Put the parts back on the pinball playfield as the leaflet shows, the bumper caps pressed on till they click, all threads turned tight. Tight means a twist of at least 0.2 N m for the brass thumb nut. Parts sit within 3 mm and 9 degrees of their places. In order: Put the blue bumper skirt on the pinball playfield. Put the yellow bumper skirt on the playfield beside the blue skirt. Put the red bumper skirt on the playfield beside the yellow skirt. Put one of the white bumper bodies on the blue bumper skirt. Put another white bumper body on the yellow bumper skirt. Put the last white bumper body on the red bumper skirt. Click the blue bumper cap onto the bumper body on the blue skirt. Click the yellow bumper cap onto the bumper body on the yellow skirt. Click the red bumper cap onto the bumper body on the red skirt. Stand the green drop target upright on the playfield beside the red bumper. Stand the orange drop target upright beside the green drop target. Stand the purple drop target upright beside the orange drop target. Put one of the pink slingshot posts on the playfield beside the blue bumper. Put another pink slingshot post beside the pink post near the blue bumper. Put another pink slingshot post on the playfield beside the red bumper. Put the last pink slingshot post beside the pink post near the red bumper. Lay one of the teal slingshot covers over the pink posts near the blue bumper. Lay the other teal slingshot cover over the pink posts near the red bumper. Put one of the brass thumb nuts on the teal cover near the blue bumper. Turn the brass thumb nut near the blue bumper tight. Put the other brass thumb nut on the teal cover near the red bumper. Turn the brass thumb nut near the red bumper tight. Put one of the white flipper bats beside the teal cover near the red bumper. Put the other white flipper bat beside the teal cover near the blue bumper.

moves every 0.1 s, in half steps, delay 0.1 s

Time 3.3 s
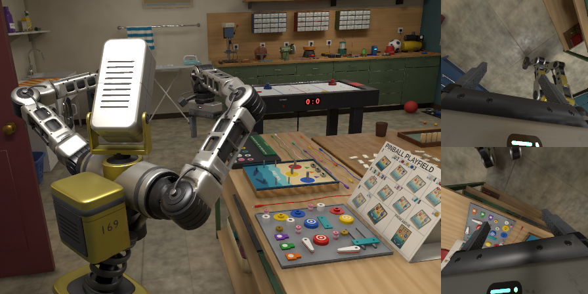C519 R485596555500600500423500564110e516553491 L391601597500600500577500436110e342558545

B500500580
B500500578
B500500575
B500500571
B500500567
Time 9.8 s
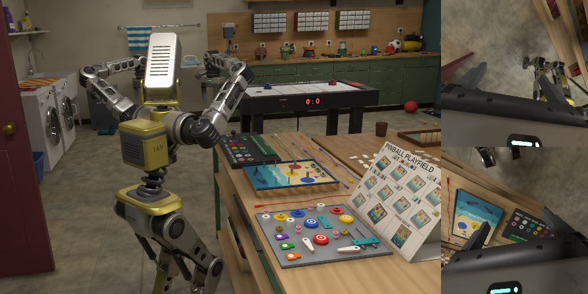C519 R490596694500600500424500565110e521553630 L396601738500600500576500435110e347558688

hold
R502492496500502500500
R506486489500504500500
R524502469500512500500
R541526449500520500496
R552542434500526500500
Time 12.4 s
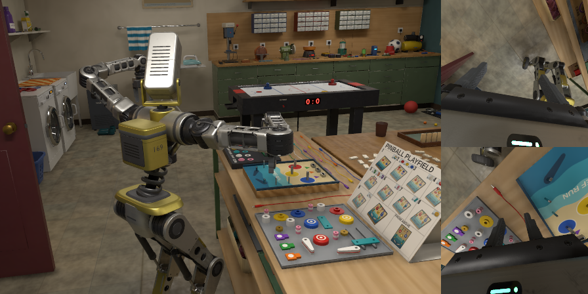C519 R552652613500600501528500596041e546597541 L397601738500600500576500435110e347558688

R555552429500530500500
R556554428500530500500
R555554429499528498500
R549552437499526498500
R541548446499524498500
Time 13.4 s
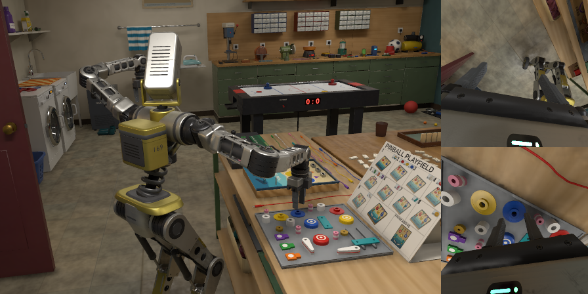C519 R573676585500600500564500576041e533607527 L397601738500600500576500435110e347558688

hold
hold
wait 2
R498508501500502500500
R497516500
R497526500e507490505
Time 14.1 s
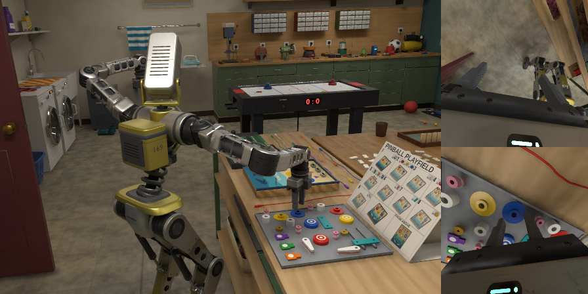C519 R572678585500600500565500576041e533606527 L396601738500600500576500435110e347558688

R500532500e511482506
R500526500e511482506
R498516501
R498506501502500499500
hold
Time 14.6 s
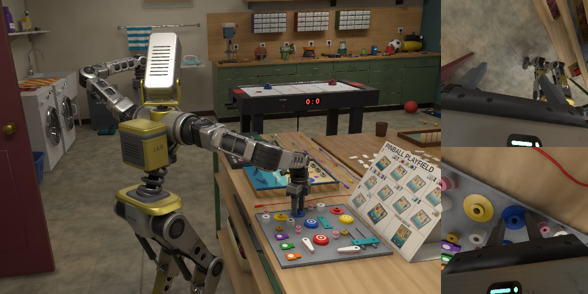C519 R572684585500600500565500576041e535603529 L396601738500600500576500435110e347558688

hold
R500500500500500500477
hold
hold
hold
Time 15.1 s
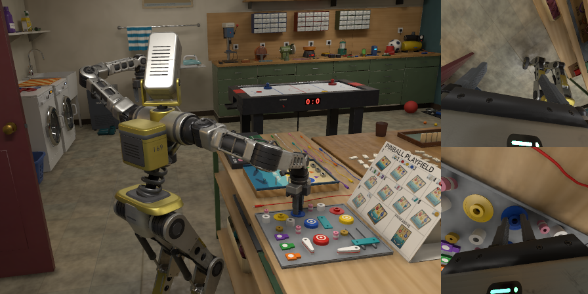C519 R572684585500600501565499576024e535603528 L396601738500600500576500435110e347558688

hold
R500500500500500500492
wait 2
R500488500
R503476503
R507460520
R514450541
R522454565
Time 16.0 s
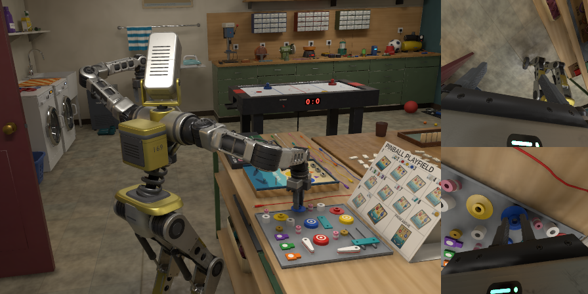C519 R573677588500600501565499576024e535603529 L396601738500600500576500435110e347558688

R529464583
R533472593
R533476593
R533478593500500500500
R533476593e542476588
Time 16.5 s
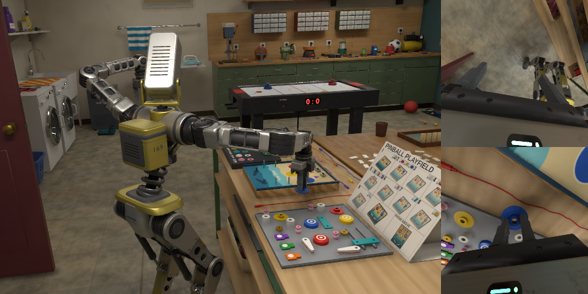C519 R581668611500600500565500576024e549598546 L397601738500600500576500435110e347558688

R533478593e537476595
R533476593e528476594
R533478593
R531478592
R528484584
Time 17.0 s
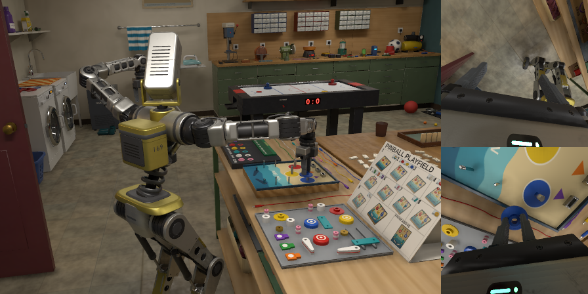C519 R590662637500600500565500576024e558592571 L396601738500600500576500435110e347558688

R526490573
R518506548
R510514523
R502512506
hold
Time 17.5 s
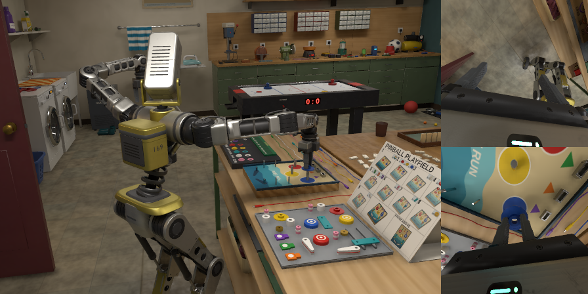C519 R595662650500600500565500576024e559593589 L397601738500600500576500435110e347558688

R500500500
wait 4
R499508498
R500516497
R502520499497500500500
R500518500
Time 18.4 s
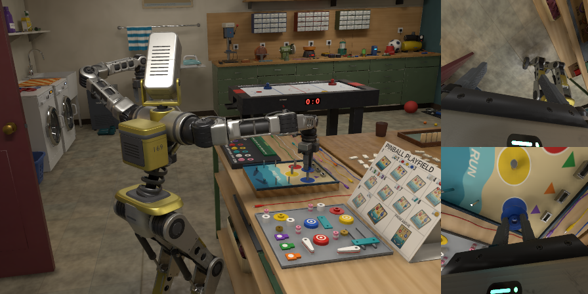C519 R595664650500600500565500576024e559594589 L396601738500600500576500435110e347558688

R500514500
R500510500
hold
hold
hold
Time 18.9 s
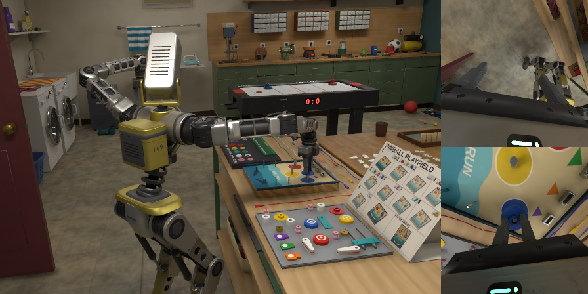C519 R595667650500600499565500576024e559595591 L397601738500600500576500435110e347558688

R500510500
R500520500
R500532500
R500538500
R500532500
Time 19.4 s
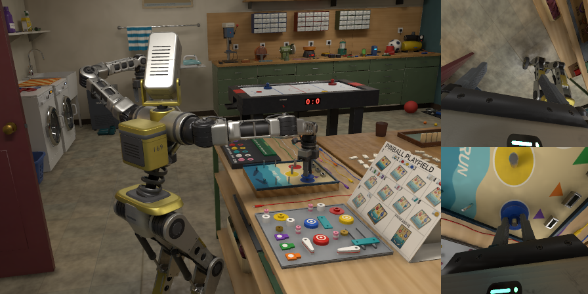C519 R595673650500600499565501576024e559597591 L396601738500600500576500435110e347558688

R500520500
hold
hold
hold
R500502500500500500512
hold
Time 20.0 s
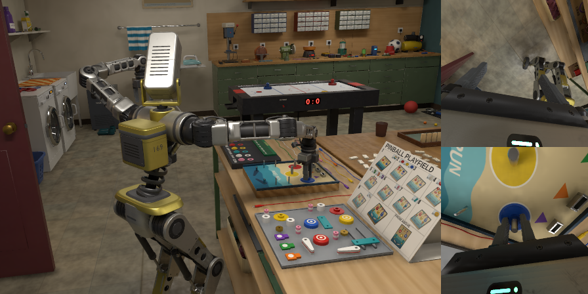C519 R595676650500600499565500576024e559599592 L396601738500600500576500435110e347558688

hold
hold
R500492500
R500482500
R498462494
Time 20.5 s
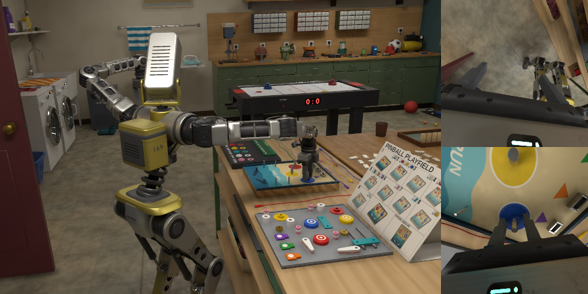C519 R595675650500600499565500576036e559599592 L397601738500600500576500435110e347558688

R493440485
R480440464500504500500
R462462435500508500500e498472415
R453488414500508500500e492482399
R449504407501508502500
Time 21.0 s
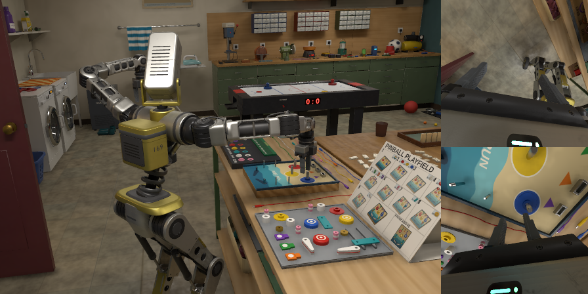C519 R589663640501600500568500574036e559593579 L396601738500600500576500435110e347558688

R449512407500510503503
R449514407498510501500
R447514408498510501500
R447514408498510501500
R447512408500510500500
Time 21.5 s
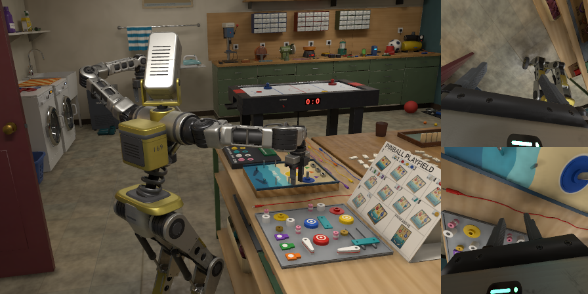C519 R575667615500600500574500567039e552596551 L396601738500600500576500435110e347558688

R449512407500510500500
R449512407498510501500
R449514410500508503500e418536423
R451516413500508503500
R456518422500508500500
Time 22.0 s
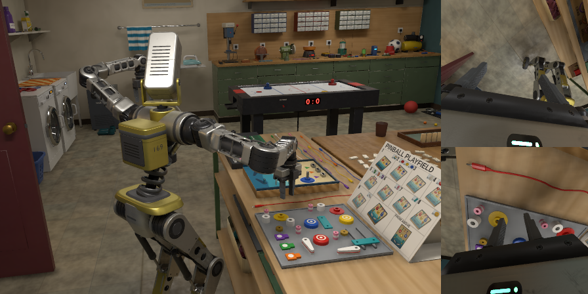C519 R561670590500600500580500561039e533604527 L397601738500600500576500435110e347558688

R468522441499506498500
R481524469500504500500
R491518487
R499510496498502501500
hold
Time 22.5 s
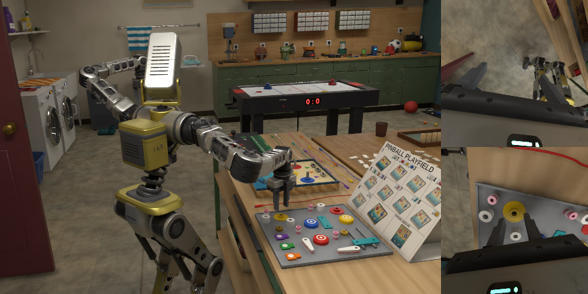C519 R555675579500600500582500557039e519607518 L397601738500600500576500435110e347558688

R500500500
hold
hold
hold
R500510500
R500520500e501508502
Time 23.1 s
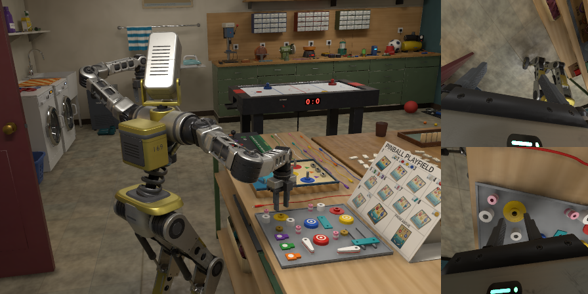C519 R555675579500600500582500557039e519607518 L397601738500600500576500435110e347558688

R500532500
R500538500
R500530500
R500518500
hold
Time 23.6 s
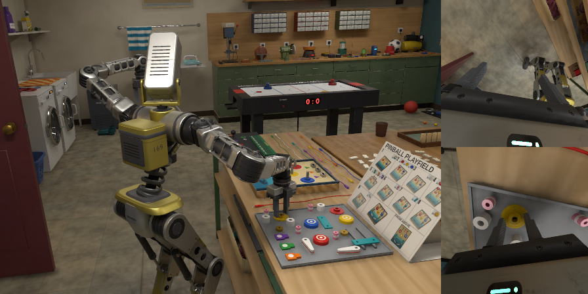C519 R555683579500600500582500557039e521607519 L397601738500600500576500435110e347558688

hold
hold
R500500500500500500478
hold
hold
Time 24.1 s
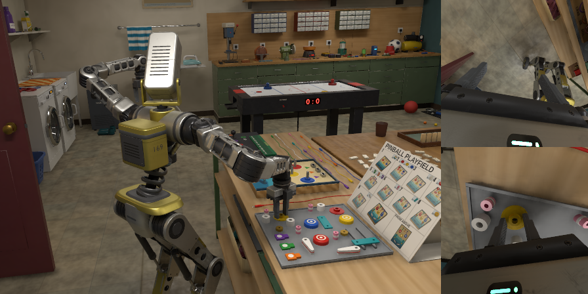C519 R555684579500600500582500557024e521607519 L396601738500600500576500435110e347558688

hold
hold
R500500500500500500492
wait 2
R501488502
R502476506
R508466530
R516462558
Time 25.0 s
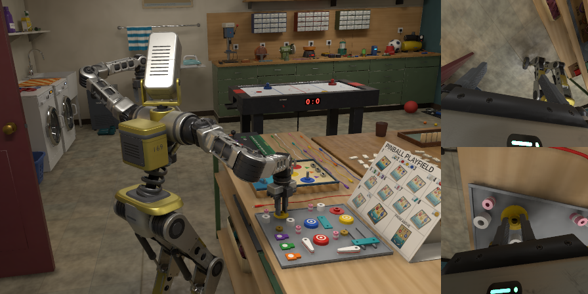C519 R555680580500600500583500556024e521607519 L396601738500600500576500435110e347558688

R522466581
R527470593
R528472597
R530474599
R530474599
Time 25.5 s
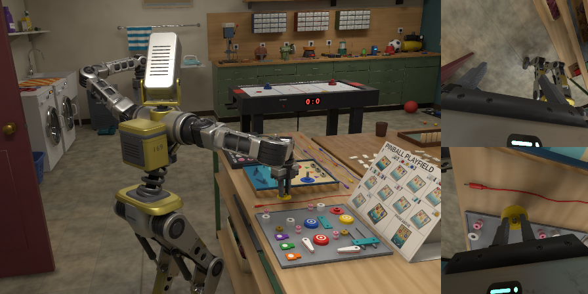C519 R562672603500600499582501557024e540602534 L397601738500600500576500435110e347558688

R527474598
R527474598e546464590
R528474597e538462594
R528472597502500499500e530468596
R527474598
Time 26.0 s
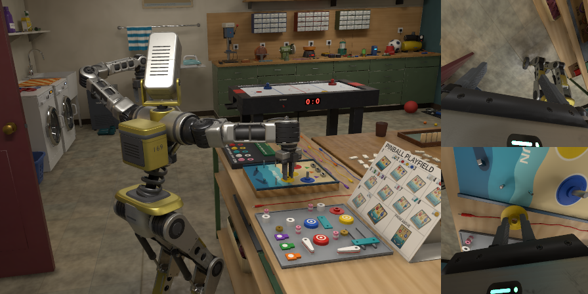C519 R569664630500600499582500557024e555593559 L396601738500600500576500435110e347558688

R528472597
R528472597
R528476597
R527480596
R525500587
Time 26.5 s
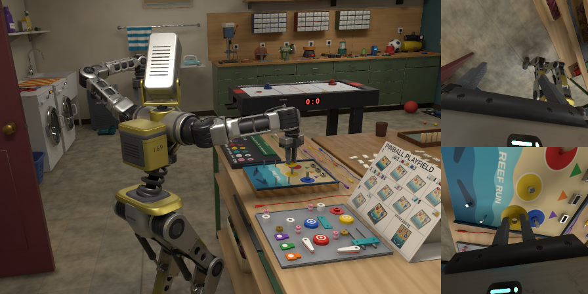C519 R577658657500600500582500557024e559588586 L396601738500600500576500435110e347558688

R520518572
R512528542
R507526515
R504516502
hold
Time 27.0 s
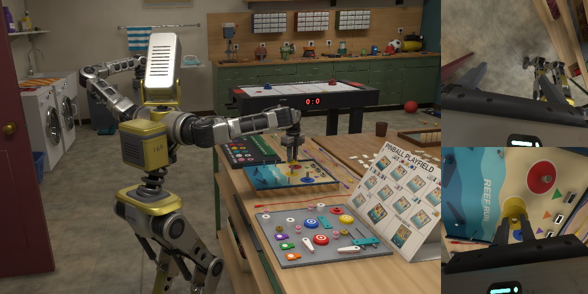C519 R581662669500600500582500557024e556592603 L396601738500600500576500435110e347558688

hold
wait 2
R500508500
R500516500
R500520500499500498500
R502518499
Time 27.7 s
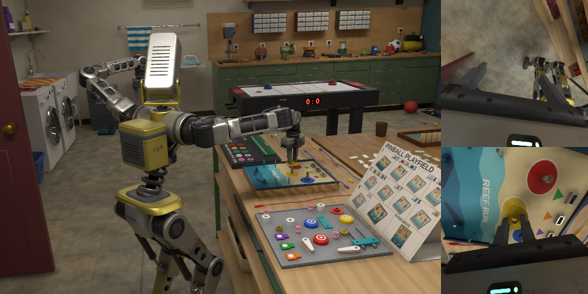C519 R581664670500600500582500557024e556593603 L396601738500600500576500435110e347558688

R500514500
R500510500
R500506500
hold
hold
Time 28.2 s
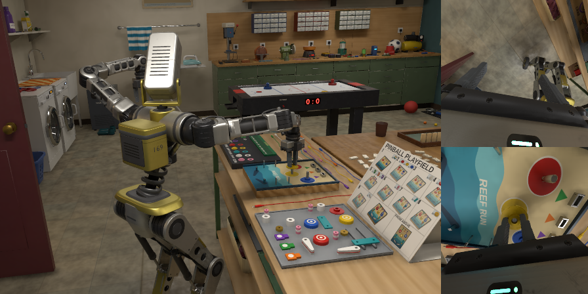C519 R581668669501600499582500557024e556594604 L397601738500600500576500435110e347558688

hold
R500510500
R500520500
R500532500e499512511
R500538500e498512510
R500532500
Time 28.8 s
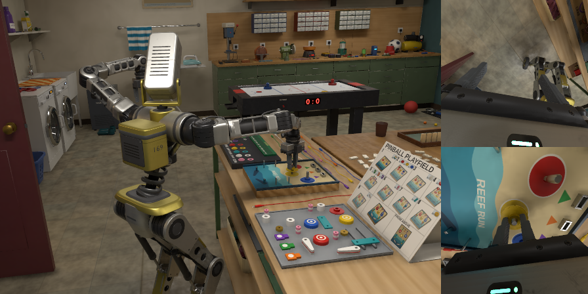C519 R581672669501600499582500557024e556596605 L397601738500600500576500435110e347558688

R500520500
hold
hold
R500502500500500500512
hold
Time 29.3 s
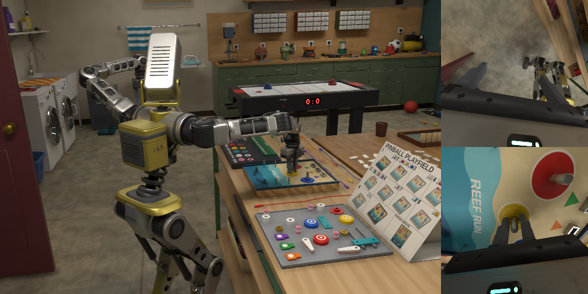C519 R581676669501600499582500557024e556598606 L396601738500600500576500435110e347558688

hold
hold
R500496500
R500488500
R502474499
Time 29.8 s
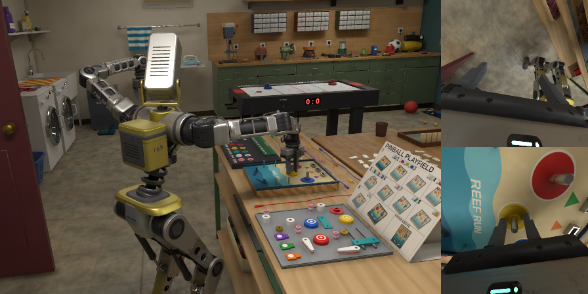C519 R581676669501600499582500557036e556598606 L397601738500600500576500435110e347558688

R503452495
R505436485
R516440457503500503500
R528458428504500505500
R534484410504500505500
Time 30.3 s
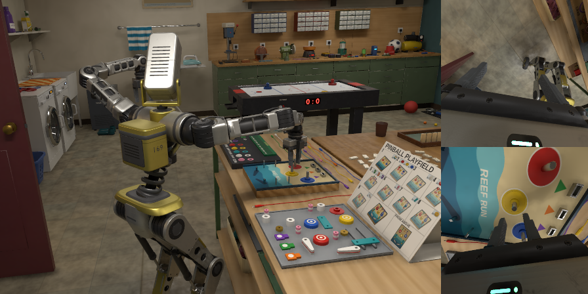C519 R583663663500600501582500557036e557592599 L396601738500600500576500435110e347558688

R534504408505500503503
R535512406505500503500
R535514406504500505500e497504426
R537514408504500505500
R537514408
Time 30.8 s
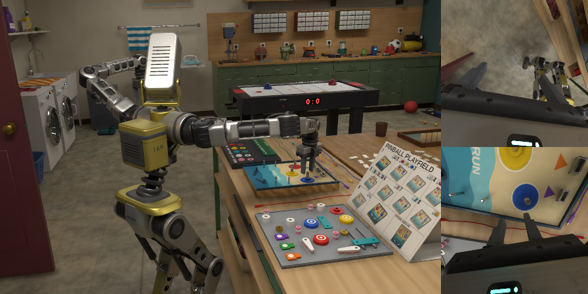C519 R593664638496600506582500557039e559593576 L397601738500600500576500435110e347558688

R537516405504500502500
R535514406505500503503
R537514408504500505500
R537514408504500505500
R537514408505500503500
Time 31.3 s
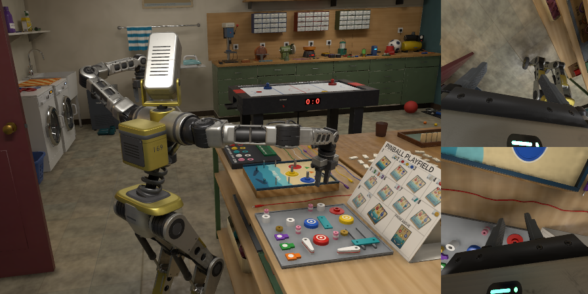C519 R603668612493599510582500557042e556596560 L396601738500600500576500435110e347558688

R534514408504500502500
R532518417504500502500
R528522431503500503500
R517524456501500502500
R507522481
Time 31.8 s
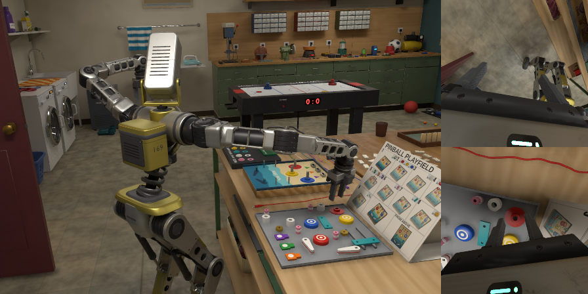C519 R611673590490599514582500557042e553599554 L397601738500600500576500435110e347558688

R502512493500500500500
R502504499
hold
hold
hold
R500508500
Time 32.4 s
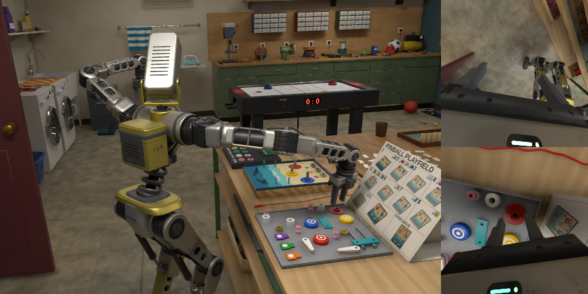C519 R612675589490599514582500557042e554600554 L396601738500600500576500435110e347558688

R500520500
R500532500
R501538502
R501528502
R500516500
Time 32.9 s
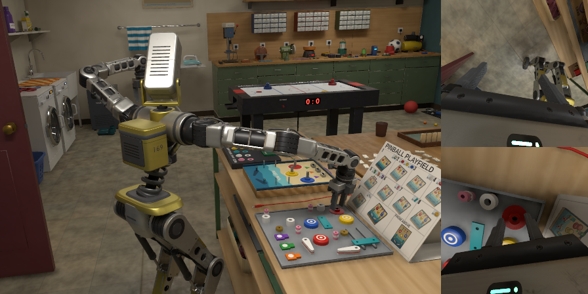C519 R612682589490599514582500557042e554602556 L397601738500600500576500435110e347558688

hold
R500502500
R500500500502500499476
R500500500
R500500500500500500500
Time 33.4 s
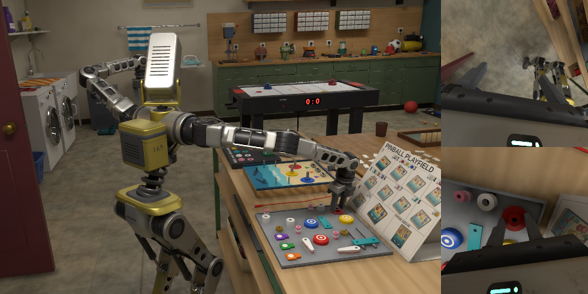C519 R612683589491598515582499557025e554603557 L397601738500600500576500435110e347558688

hold
hold
R500500500500500500494
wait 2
R500488500500502500500
R500472503500506500500e497482490
R498446513500512500500
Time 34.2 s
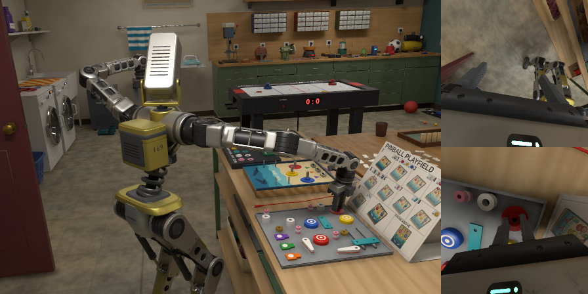C519 R612683589490598514583500556023e554602557 L397601738500600500576500435110e347558688

R494430526500518500500
R489430554500524500500
R483442578501526502500
R479462595498526501500
R477478602500528500500
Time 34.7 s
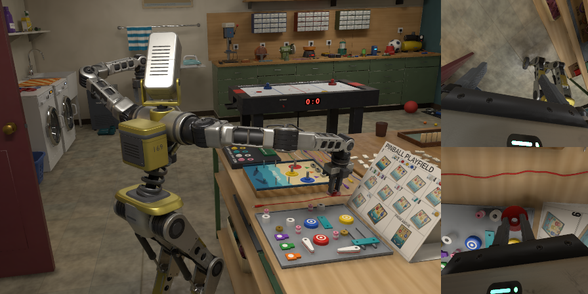C519 R609666600493598516591499541023e553597554 L396601738500600500576500435110e347558688

R477488605500528500500
R477492605501528502500
R475494606501528502500e514486556
R477494605500528500500e512482563
R477492605500528500500
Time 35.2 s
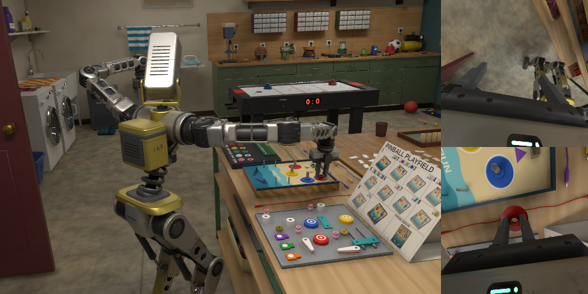C519 R603663628497598517599500516023e557594566 L397601738500600500576500435110e347558688

R477492605500528500500
R477492605502528499500
R478494603502528499500
R477494605500528500500
R477492605500528500500
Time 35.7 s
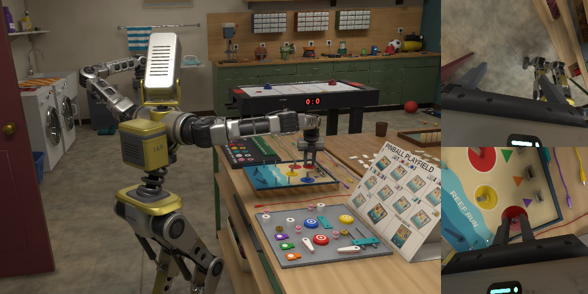C519 R597661657502598517599500490023e559592587 L396601738500600500576500435110e347558688

R477492605500528500500
R477494602500526500500
R479498595500524500500
R481504582502522499500
R486512554502516499500
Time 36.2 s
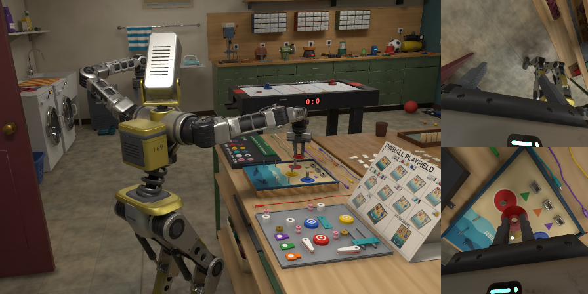C519 R590659685505599516594500465023e553593614 L396601738500600500576500435110e347558688

R494518526502510499500
R499512508
R501504502500502500500
hold
hold
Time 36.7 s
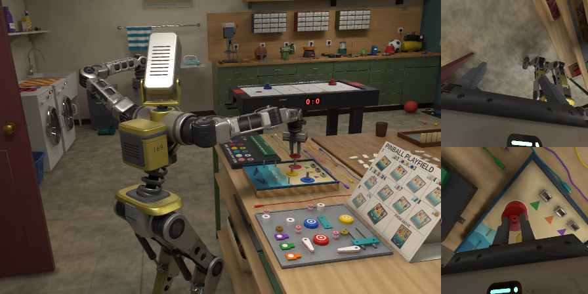C519 R588662693508598516590500457023e549596622 L397601738500600500576500435110e347558688

hold
R500508500
R502516499
R502520499
R500516500
R500514500
